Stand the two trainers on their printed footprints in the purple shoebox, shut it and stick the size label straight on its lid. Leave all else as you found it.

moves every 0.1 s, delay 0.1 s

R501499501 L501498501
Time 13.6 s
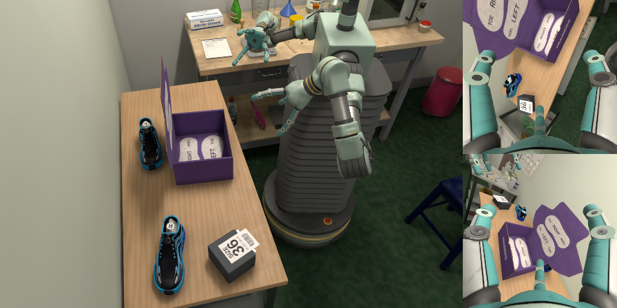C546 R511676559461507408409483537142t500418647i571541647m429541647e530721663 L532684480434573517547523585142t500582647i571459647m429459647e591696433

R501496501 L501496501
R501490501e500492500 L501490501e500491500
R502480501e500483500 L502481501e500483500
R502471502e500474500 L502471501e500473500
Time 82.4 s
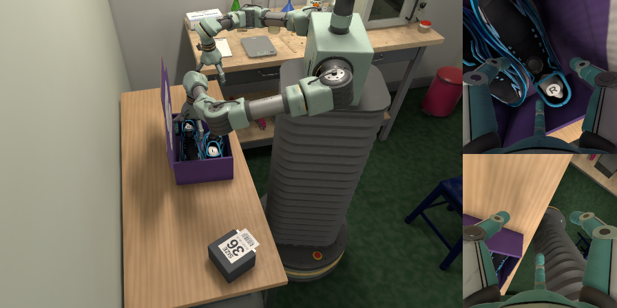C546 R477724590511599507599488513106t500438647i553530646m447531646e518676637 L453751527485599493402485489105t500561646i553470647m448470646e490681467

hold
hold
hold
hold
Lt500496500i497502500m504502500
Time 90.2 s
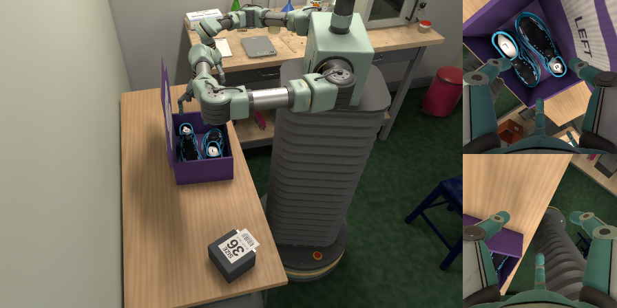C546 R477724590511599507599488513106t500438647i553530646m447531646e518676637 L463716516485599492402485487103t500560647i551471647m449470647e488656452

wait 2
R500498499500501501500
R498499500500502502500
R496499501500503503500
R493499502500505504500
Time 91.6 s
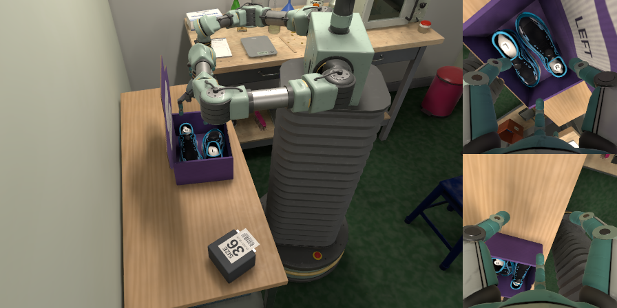C546 R463724595491599506599509489106t500438647i553530646m447531646e520675639 L463716516486599492402485487103t500560647i551471647m449470647e488656452

R465490516500514519500e502498503
R462487519500513520500e502498503
R460484521500513522500e502498503
R458480524500513524500e503500503
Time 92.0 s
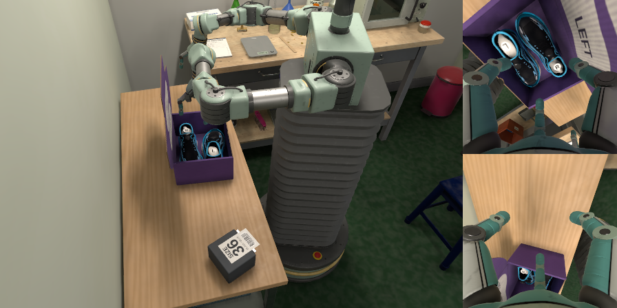C546 R452721600474596508593528475106t500438647i553530646m447531646e521674640 L463716516486599492402485487103t500560647i551471647m449470647e488656452

R457475526500512526500e504500504
R456470528501511527500e504499504
R457465530502509528500e503497504
R457460532503507529500e504499504
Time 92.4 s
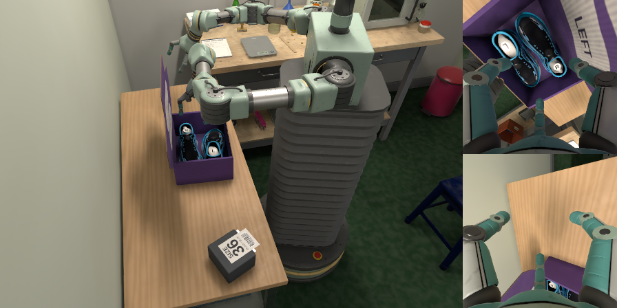C546 R433712611445582515573556461106t500438647i553530646m447531646e523673642 L463716516486599492402485487103t500560647i551471647m449470647e488656452

R460455532504505530500e505499505
R463450531505504531500e505499505
R466445530507502531500e505497505
R470441529509500531500e505497505
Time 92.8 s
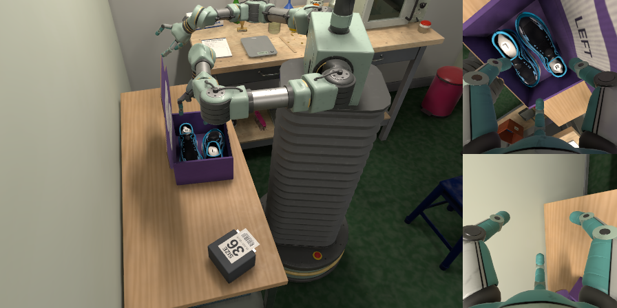C546 R418696622421558522547579460106t500438647i553530646m447531646e525672645 L463716516486599492402485487103t500560647i551471647m449470647e488656452

R475439526511497530500e505497505
R481438522513496529500e506499505
R486439517515494528500e506499505
R490440512517492526500
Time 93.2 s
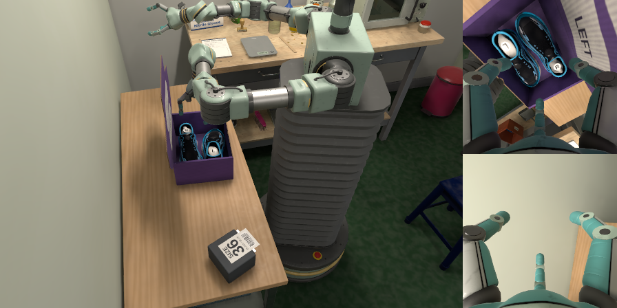C546 R409677631407528525520593470106t500438647i553530646m447531646e527671647 L463716516486599492402485487103t500560647i551471647m449470647e488656452

R495444507519491524500
R499448503520490521500
R502454498522489518500
R504460495523488515500e504496504
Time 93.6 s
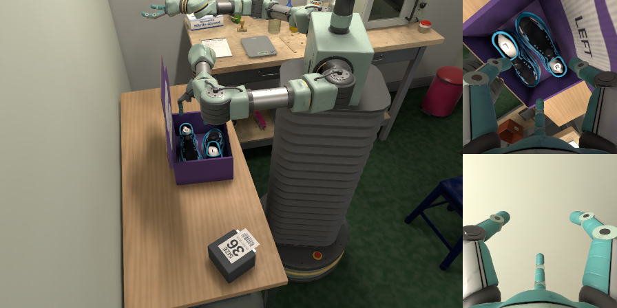C546 R406657634402495517493599492106t500438647i553530646m447531646e529670649 L463716516486599492402485487103t500560647i551471647m449470647e488656452

R506467492525488512500e504495504
R507476490525488510500e505496504
R508484488526489507500
R508492489526490504500
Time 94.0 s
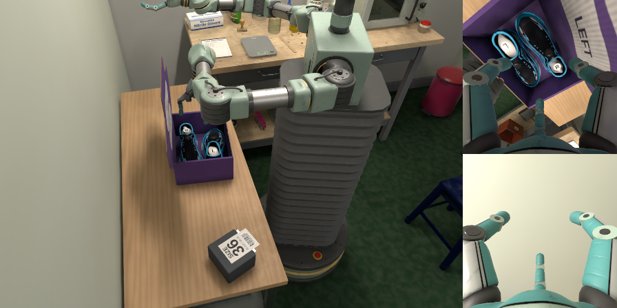C546 R407644632403476496475595521106t500438647i553530646m447531646e533668652 L463716516486599492402485487103t500560647i551471647m449470647e488656452

R508499491527491501500
R507505493526491498500
R507511497526493496500
R507516500525494494500e501497502
